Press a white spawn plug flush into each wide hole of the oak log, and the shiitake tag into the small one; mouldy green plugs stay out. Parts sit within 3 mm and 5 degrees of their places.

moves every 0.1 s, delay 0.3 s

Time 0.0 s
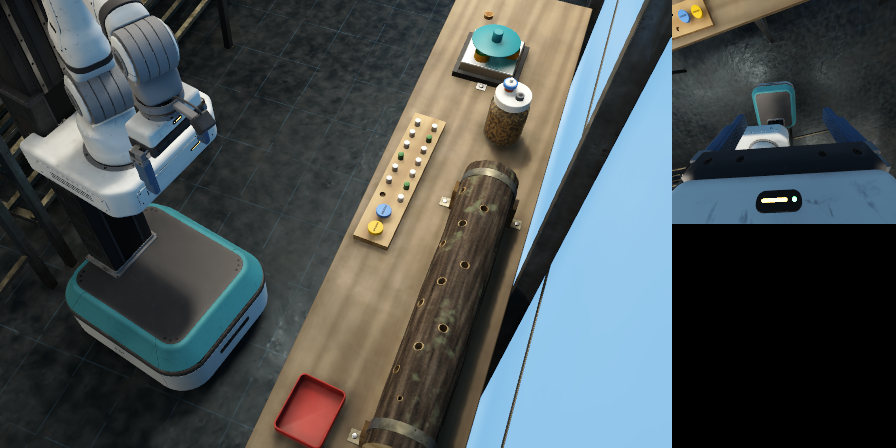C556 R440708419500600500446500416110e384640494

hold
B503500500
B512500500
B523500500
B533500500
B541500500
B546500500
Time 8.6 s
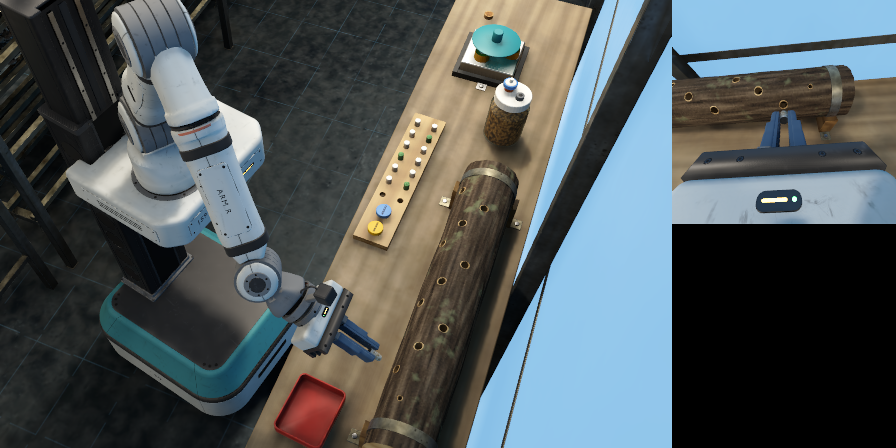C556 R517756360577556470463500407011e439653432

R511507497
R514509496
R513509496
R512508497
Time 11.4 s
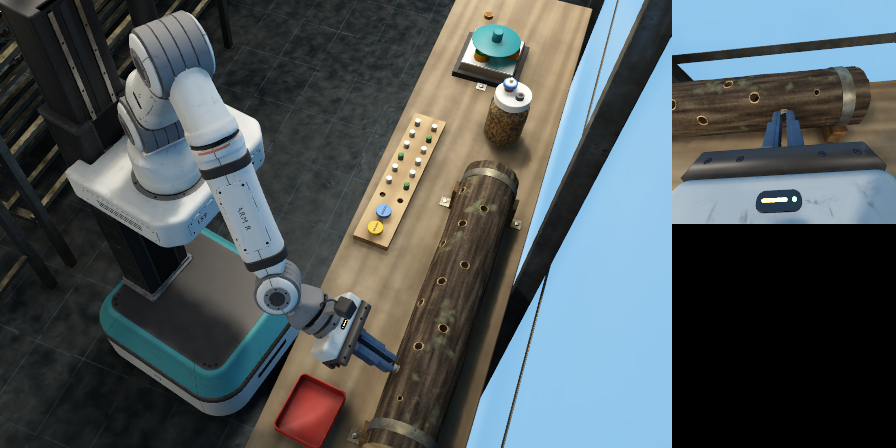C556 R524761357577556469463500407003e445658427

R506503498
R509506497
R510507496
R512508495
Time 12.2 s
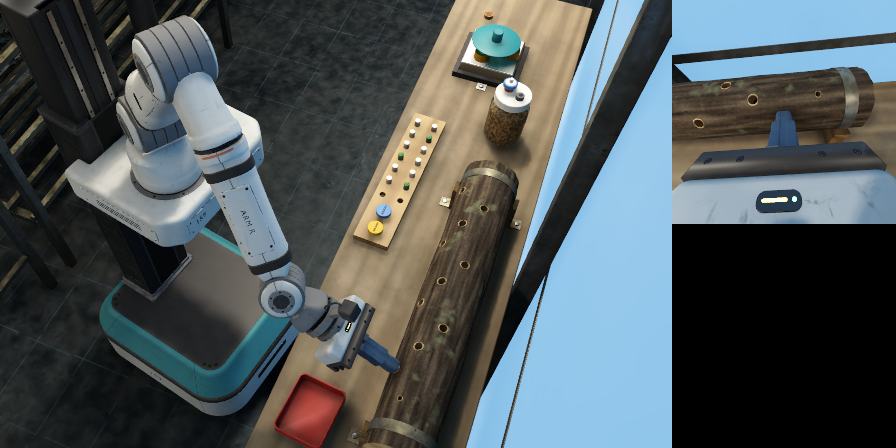C556 R526762357577556469463500407000e447659426

hold
hold
R497497503
R483488514500501501500
R477484533501502503500
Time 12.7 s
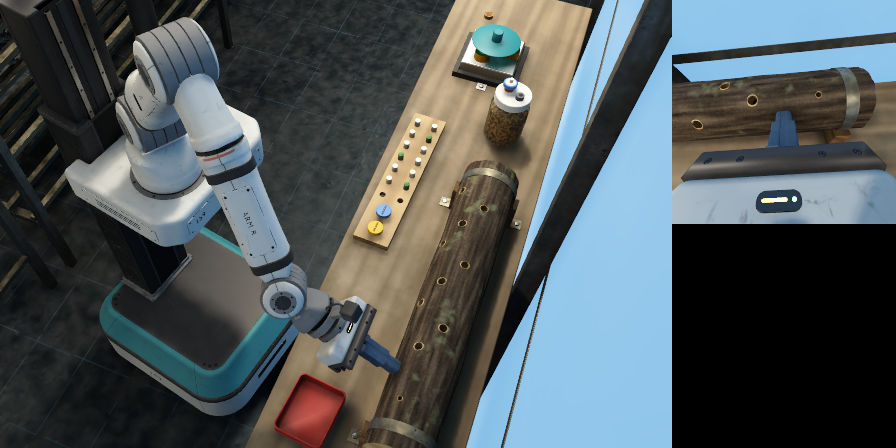C556 R527762357577555469463500407000e447660425

R482487550502503506526
R496497557502503509500
R503504558503503510500
R505505559503503511500
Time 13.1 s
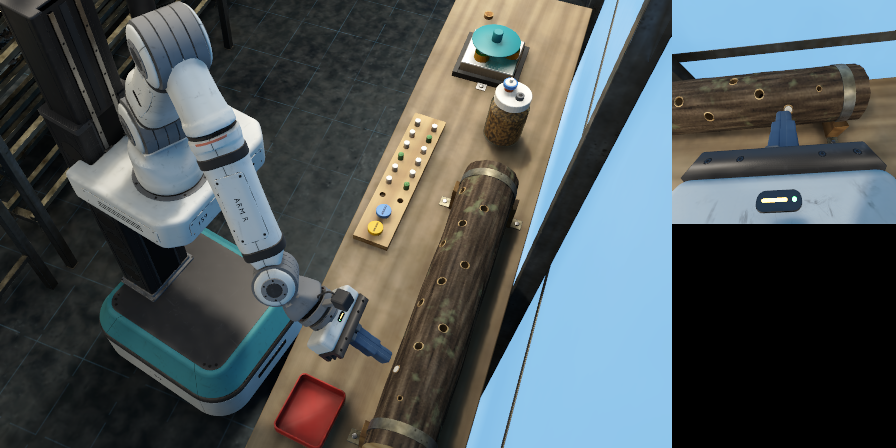C556 R521759362576557468462500408000e443654432

R506506559503503512500
R507506558503502512500
R506506555504501512500
R506506552505501512500
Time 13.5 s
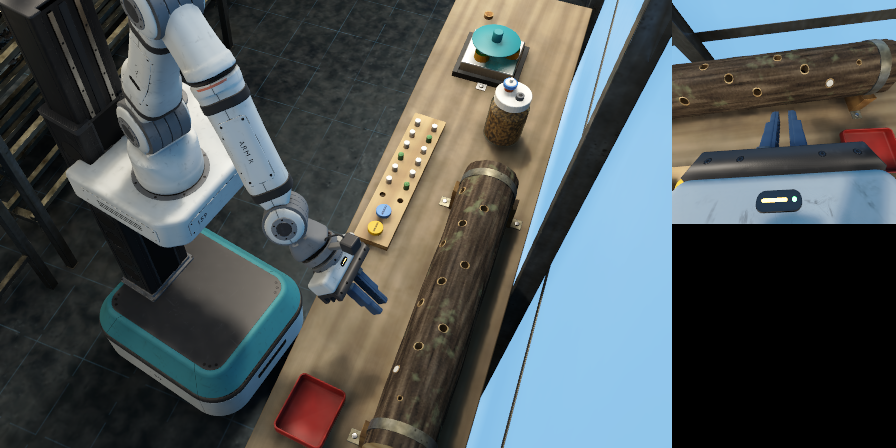C556 R521759386566568467457498410017e440647448

R506507549505501512500
R506507549505501511500
R505507552506500512500
R505506554507500512500
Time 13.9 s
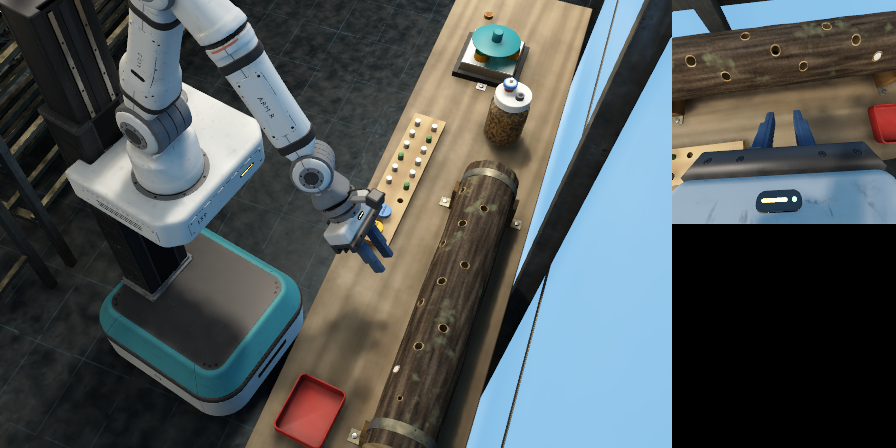C556 R524761408552580469456495410026e440645459

R506507555508499513500
R506507554509499513500
R505507554509498513500
R505508553509498512500
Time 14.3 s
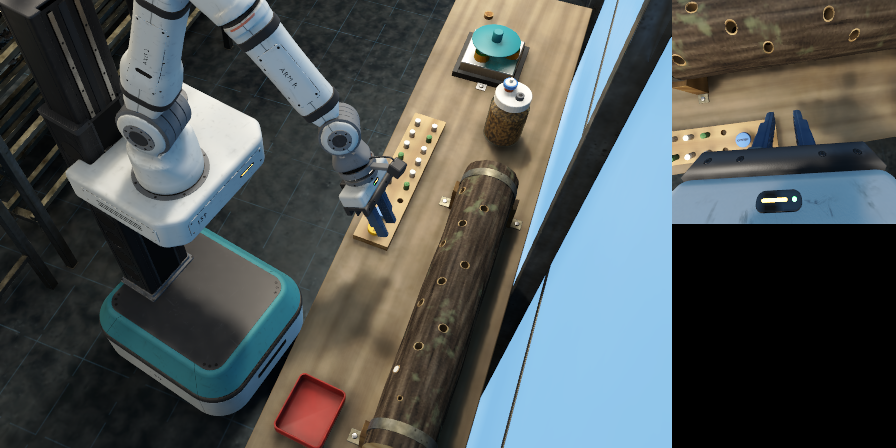C556 R526763429538589475456494410026e442644465

R506510552509497512500
R506513549509496512500
R505515543508496511500
R503517533506498510500
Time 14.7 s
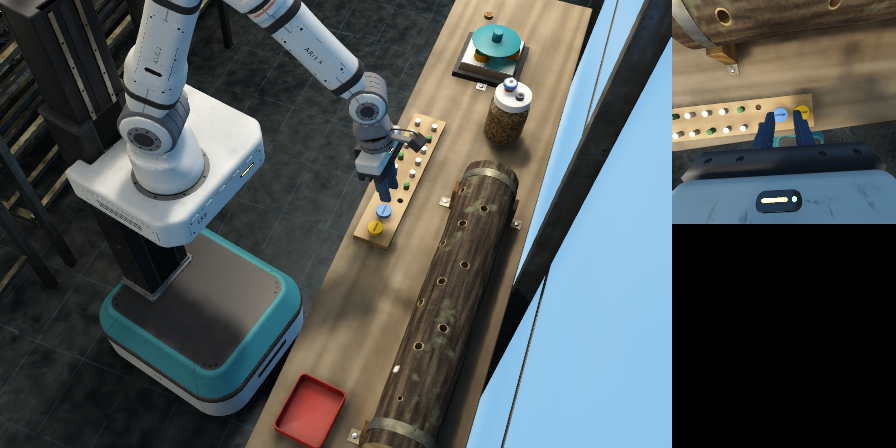C556 R528766451521597486458496409026e448646470

R502518522504499508500
R501515512503499505500
R501508505
R500502501501500501500
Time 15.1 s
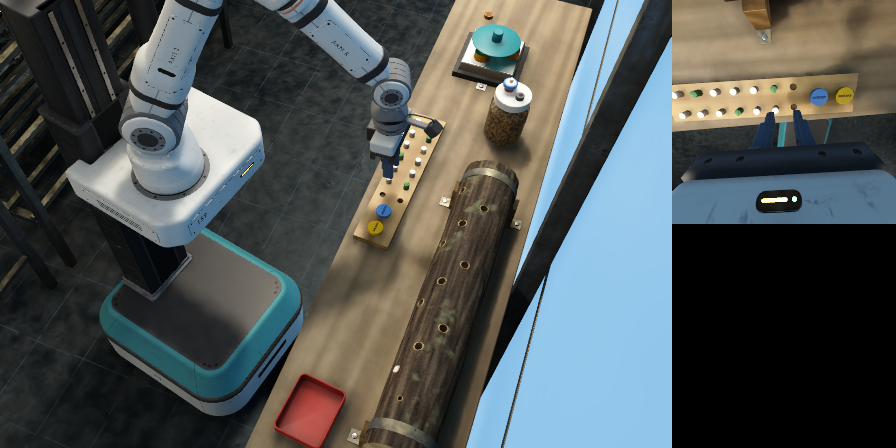C556 R530772468506600497462499407026e458650473

hold
hold
hold
R499507499
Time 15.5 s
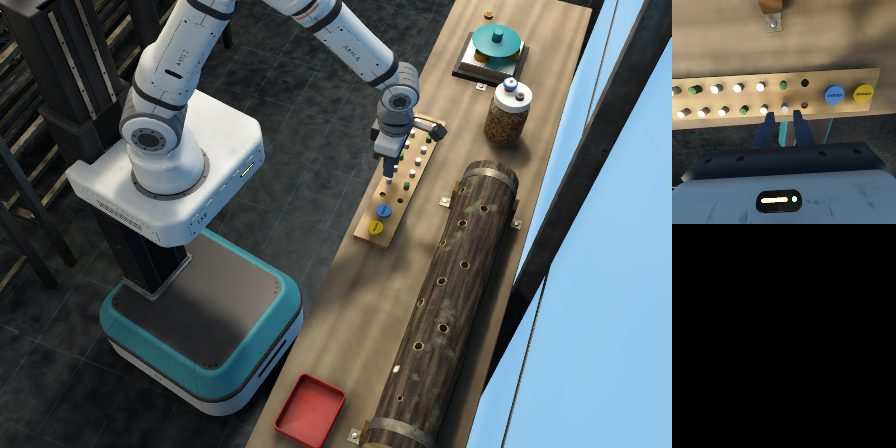C556 R531776472501600500463500407026e462652474

R499515499
R500520499
R500519499
R500514500
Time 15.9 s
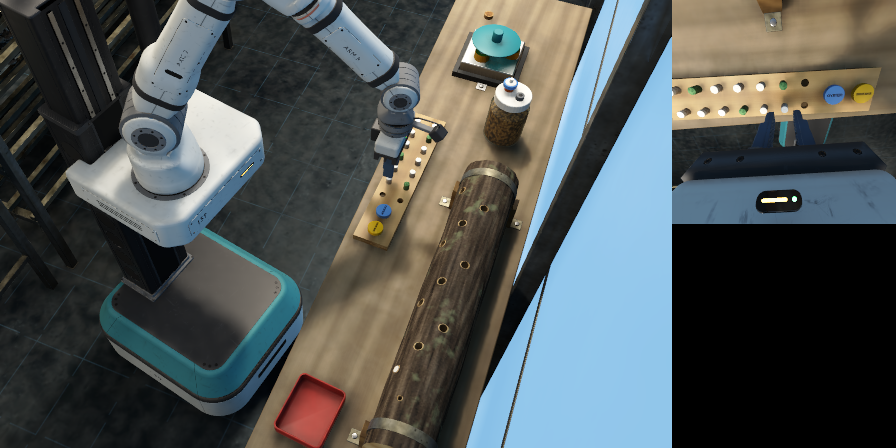C556 R531777472501600500463500407026e463653474

R500509500
hold
hold
R500500500500500500474
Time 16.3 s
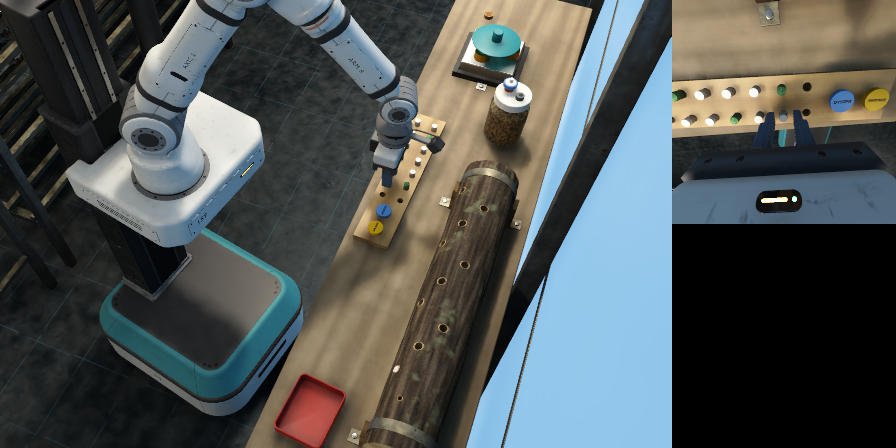C556 R530784471500600500463500407026e468656473

hold
hold
hold
hold
hold
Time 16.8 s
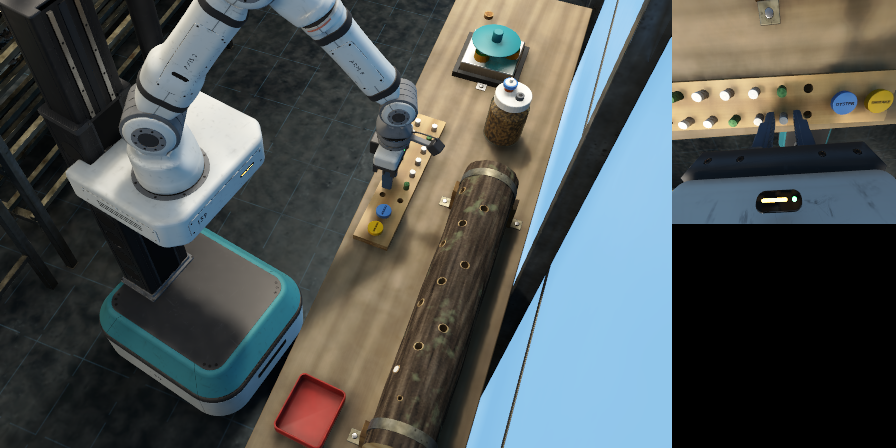C556 R530785471501600500463500407026e468656473

hold
hold
R499487497
R499474493500500499500
R499464483499500498500
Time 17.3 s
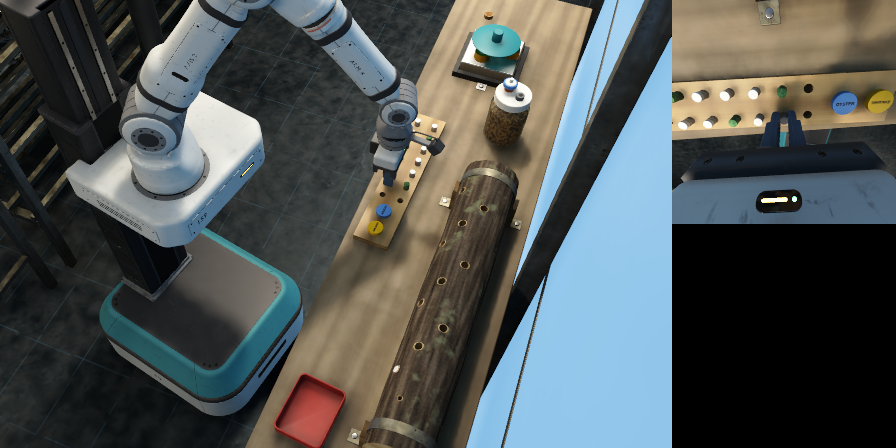C556 R531785471501600500463500407011e468656473

R499462474499500497500
R499464464498500496500
R498468457498500496500
R498474452498500495500
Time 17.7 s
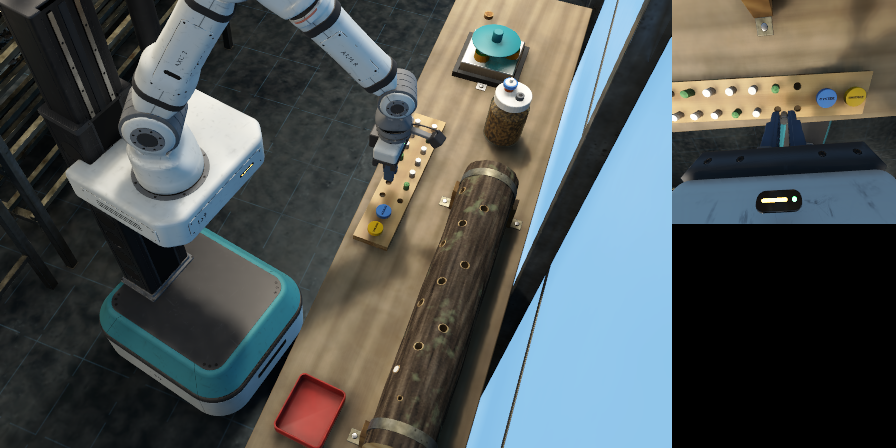C556 R530775467503600499463500407011e462652472

R500478450498500495500
R499481448497500494500
R499483448497500494500
R499485447497500493500
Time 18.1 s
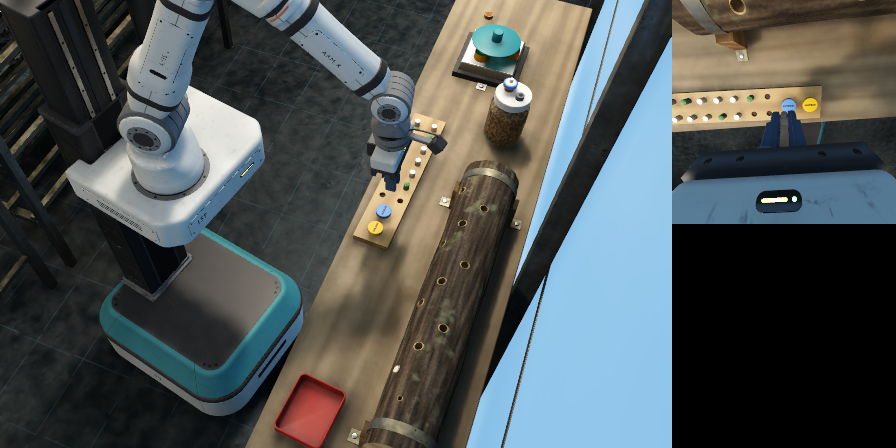C556 R530762449509600497463501407011e452648468

R500486447497501493500
R499486447497501493500
R499486448497500493500
R499486447497500494500
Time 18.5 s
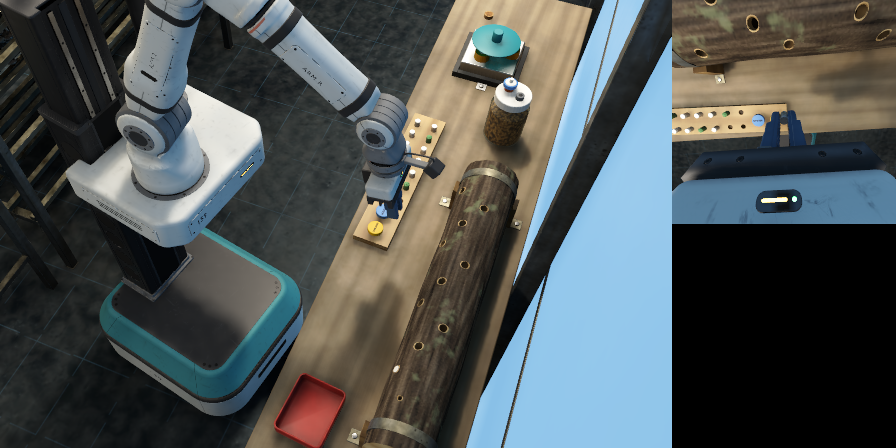C556 R529756427518598494463501407011e447646462

R499486447497500494500
R500486447497500494500
R499486447497500494500
R500487447497500494500
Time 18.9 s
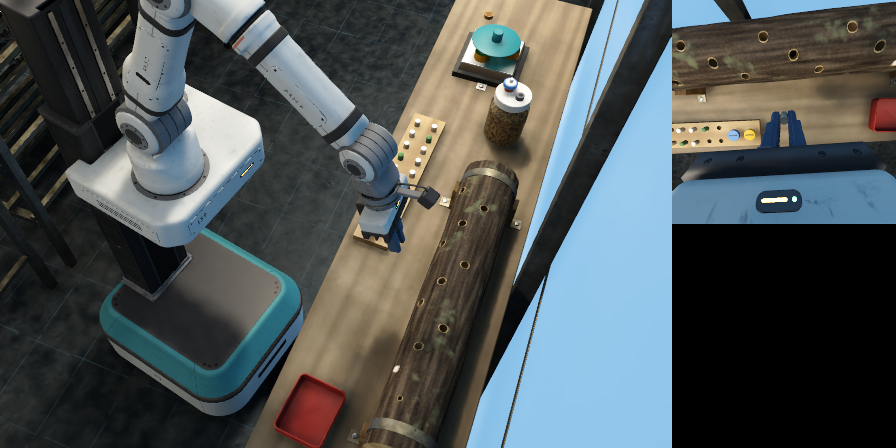C556 R529750405527596490463501407011e445647456

R500488448497500494500
R501493451498500495500
R503498457498500497500
R506507468499500498500
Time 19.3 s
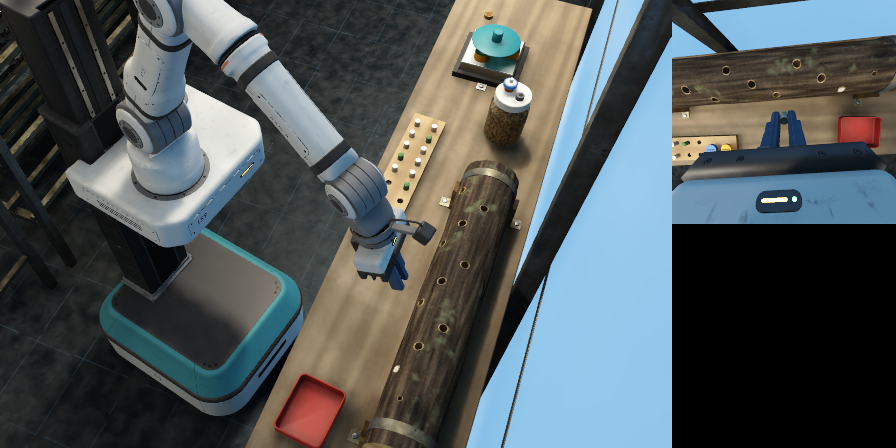C556 R529744384535593487463501407011e445649448

R507511479499500498500
R505508490
R502503496
R500500500
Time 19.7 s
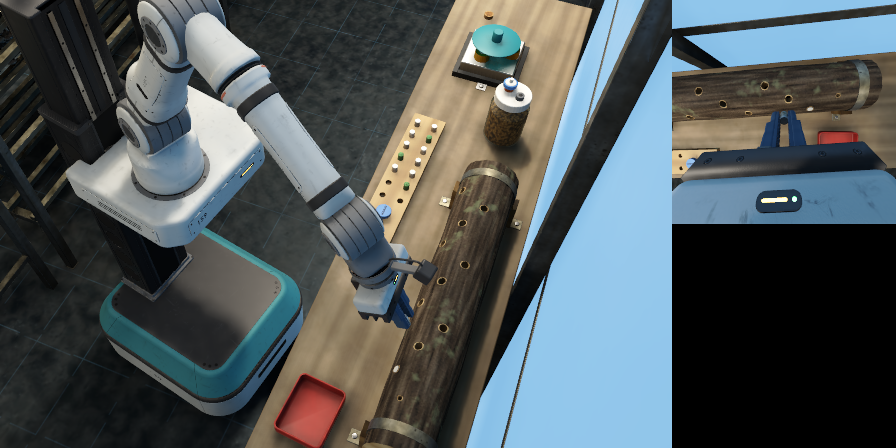C556 R530745368539591485463501407011e448653439

hold
R500501500
R503506499
R506513498
R508517497499501500500
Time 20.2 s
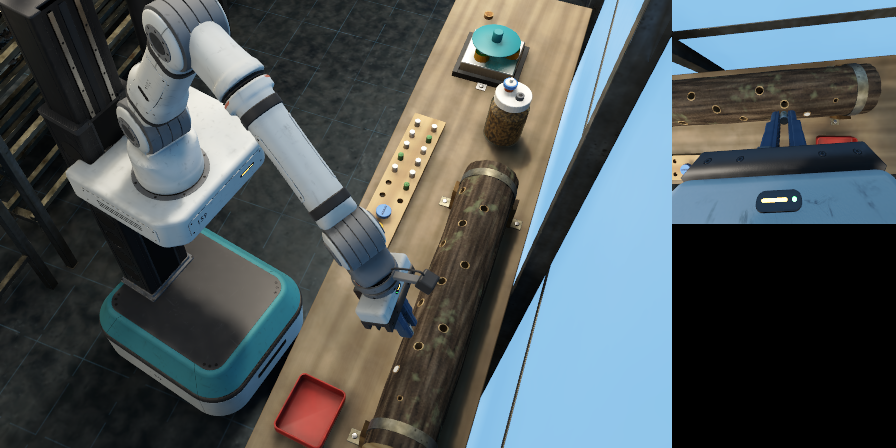C556 R531746366540590485463500407011e449654437

R507516497
R506514497
R506513497
R505512498
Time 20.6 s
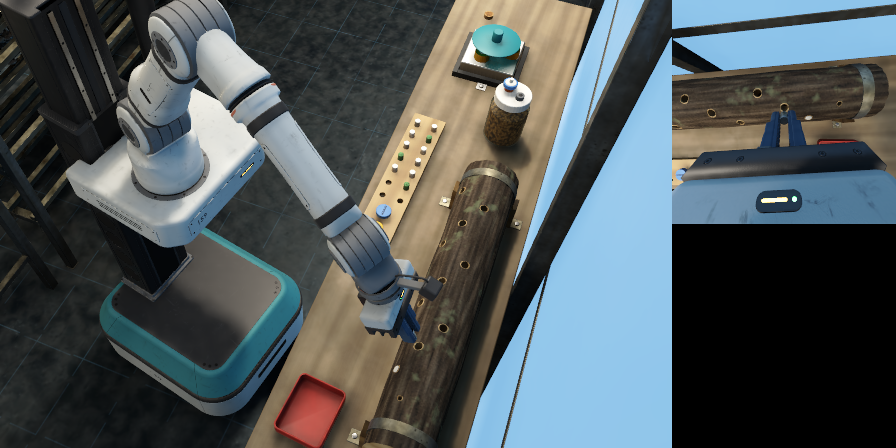C556 R533751365540590484463500407011e452656435

R504510499
R503508499
R504509498
R504509498
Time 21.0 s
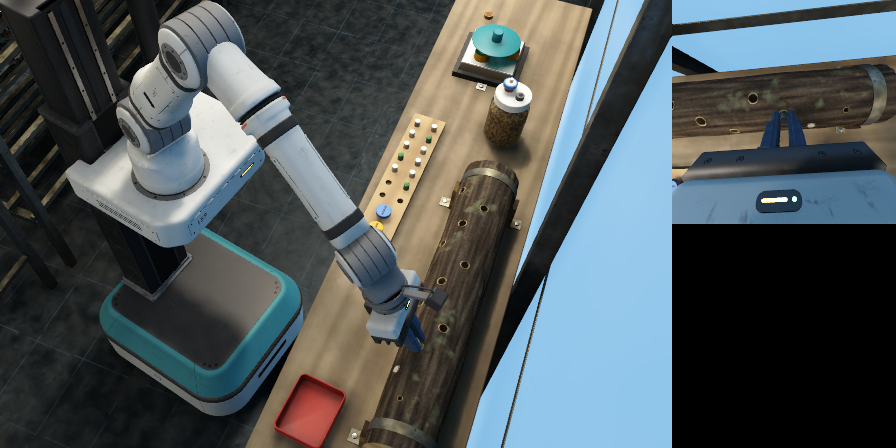C556 R535757364540590484463500407011e455659433

hold
hold
R501503499500500500510
R500501500500500500507
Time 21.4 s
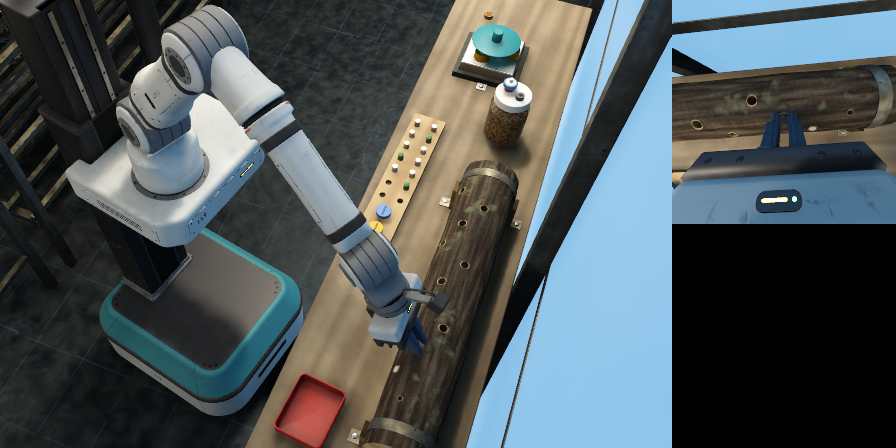C556 R536758364540590484463500407011e456660432

R500499500
R499497500
R497493501
R495491502
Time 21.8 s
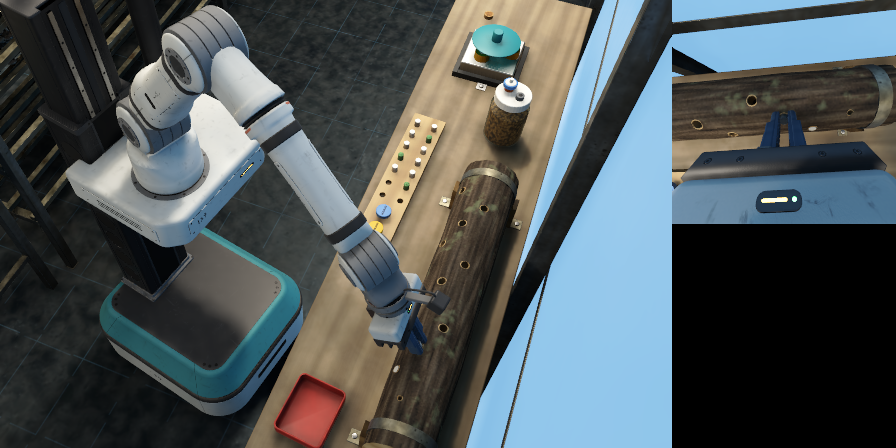C556 R536758364539590484463500407011e456660432

R496493502
hold
hold
R500500500500500500482
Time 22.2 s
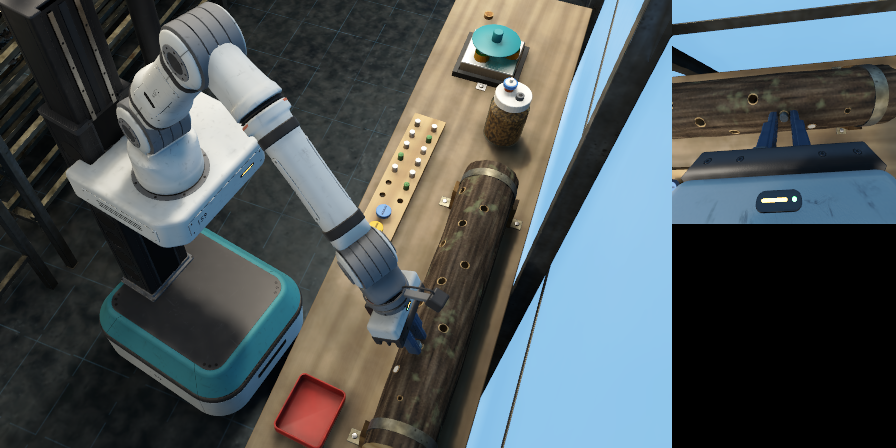C556 R535756364539590484463500407018e454659433

hold
hold
hold
hold
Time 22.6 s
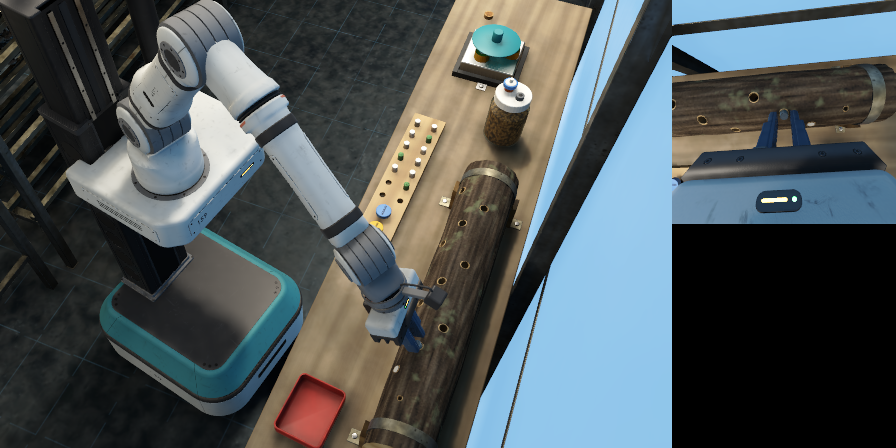C556 R535755364539590484463500407018e454658433

hold
R501500500
R503504499
R504509498
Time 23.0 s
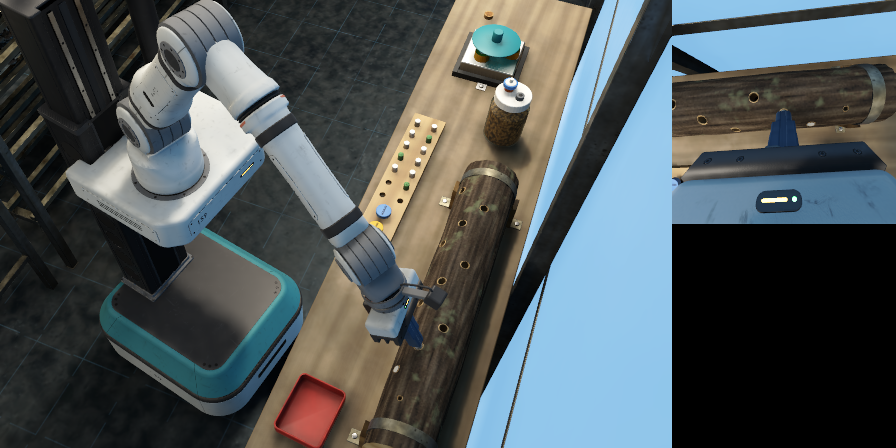C556 R535755364539590484463500407000e454658433

R505512498
R506515497
R507517497
R508518497
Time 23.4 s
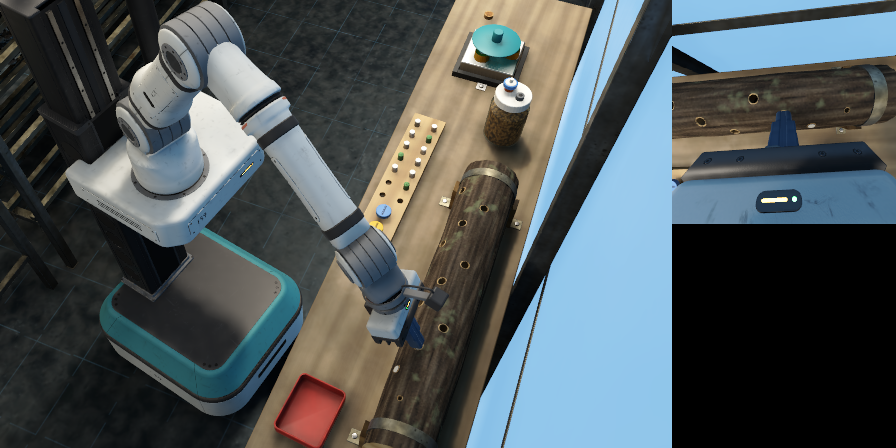C556 R535756364540590484463500407000e455659433

R508519497
R507516497
R507516497
hold
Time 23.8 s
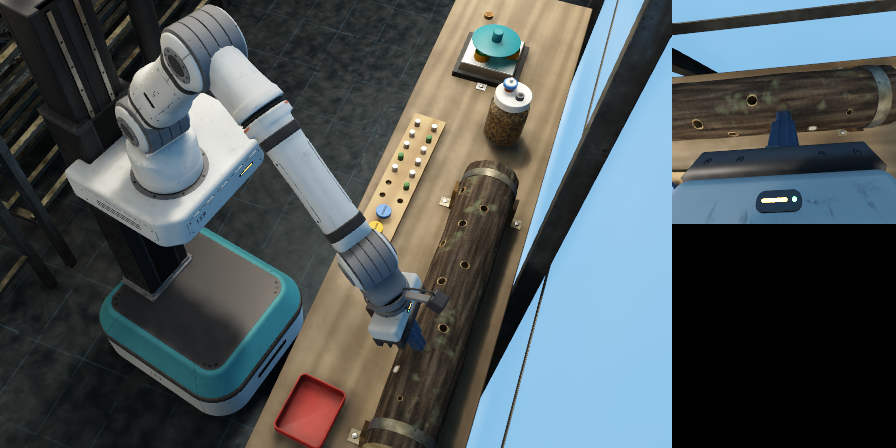C556 R536758364540590484463499407000e456660432

hold
R499498502
R491482509501500501500
R488474527501500502500
R488477545501500503526
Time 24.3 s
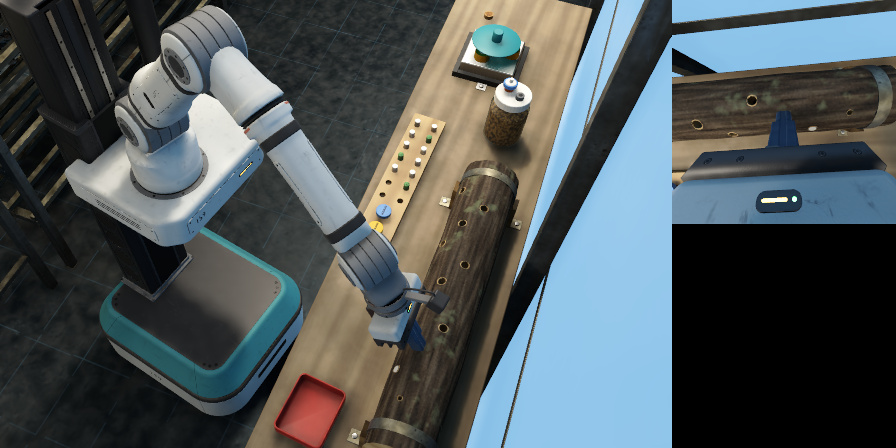C556 R536758364540590483463499407000e456660431

R495494555501500504500
R499505555502500505500
R499508556502500505500
R500508557502500506500
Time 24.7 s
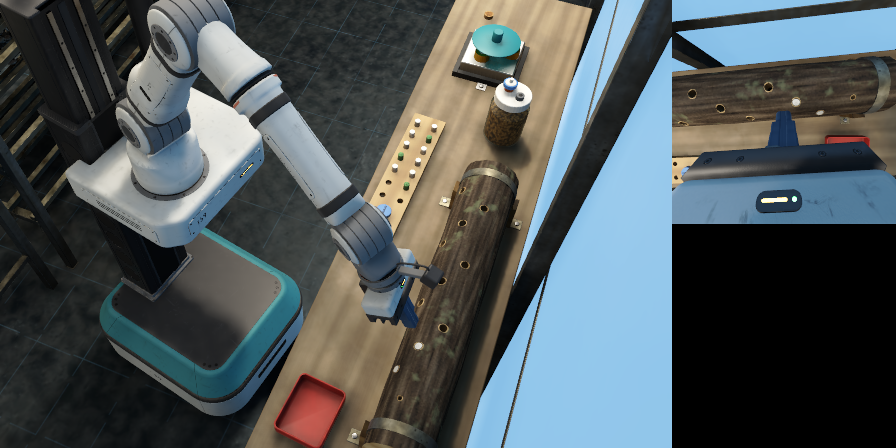C556 R532751374537591485463500407000e451654440

R501509557503500506500
R501510556503500506500
R501510556503500507500
R501510556503500507500
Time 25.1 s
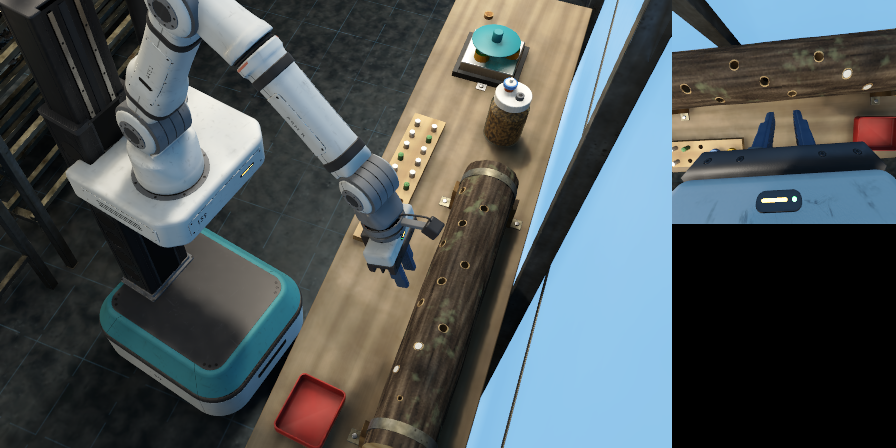C556 R532753397531594487463499407026e449649451

R501510556504500507500
R500509556503500507500
R500509557503500507500
R501509557503500506500
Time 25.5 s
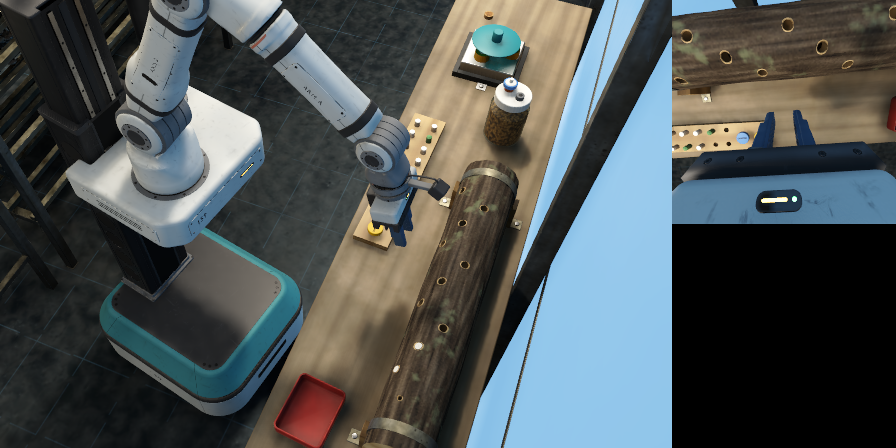C556 R533757420522597490462499407026e450648458

R501510556503500506500
R501511555503500506500
R502514555503500506500
R502516554503499505500
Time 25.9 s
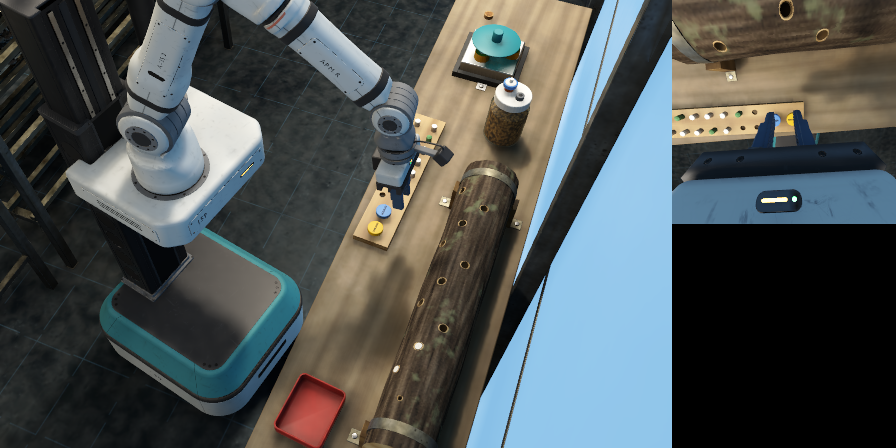C556 R533761443513599494462499407026e452648465

R501518550503499504500
R501519543502500503500
R501520530502500503500
R501520519
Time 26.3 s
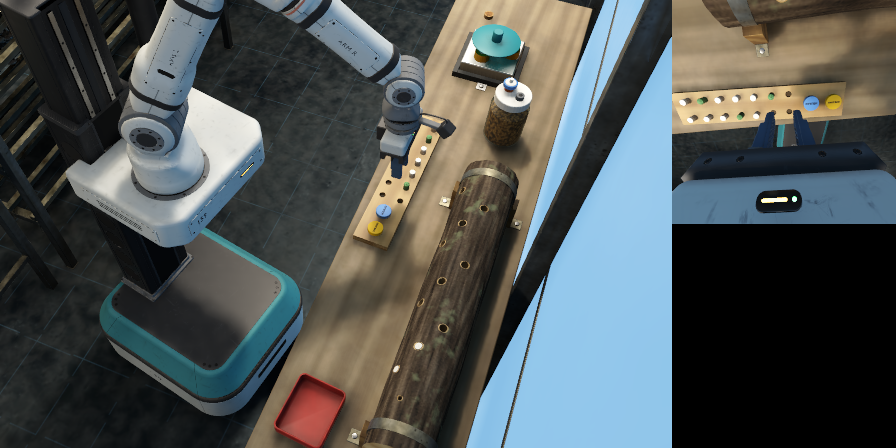C556 R534766466505600498463499407026e458650472

R500513508
hold
R500500500
hold
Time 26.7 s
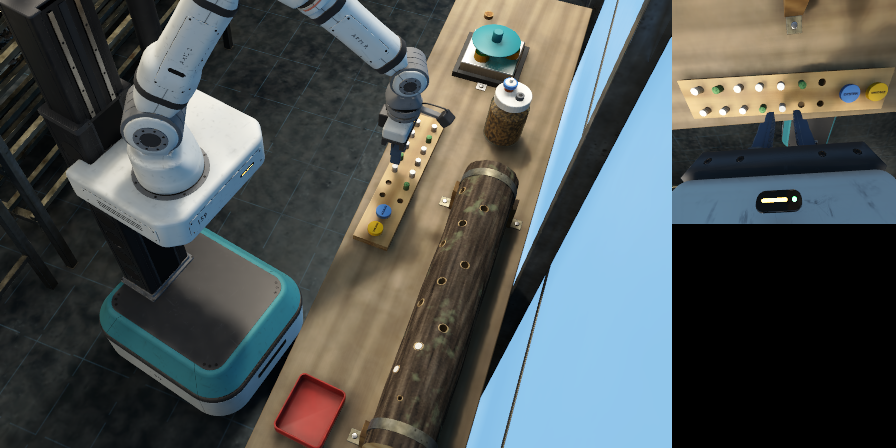C556 R535775479500600500463500407026e464653477

hold
hold
R499507499
R499515499
R499520499
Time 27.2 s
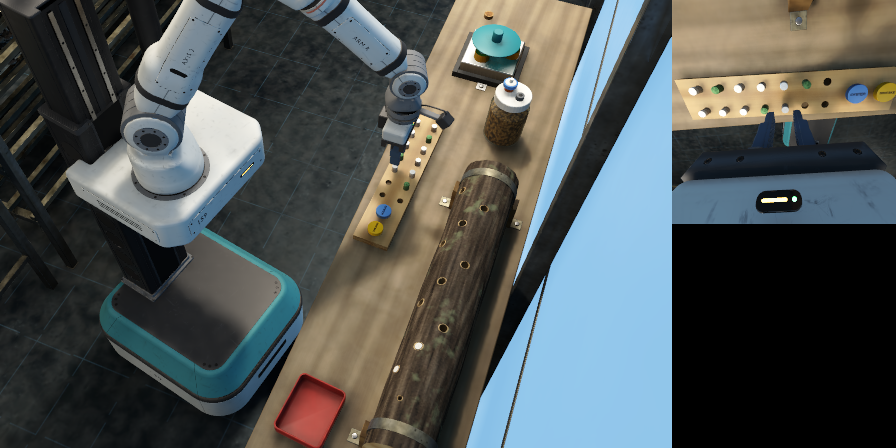C556 R534776480501600500463500407026e465654477

R499519500
R499514500
R499509500
hold
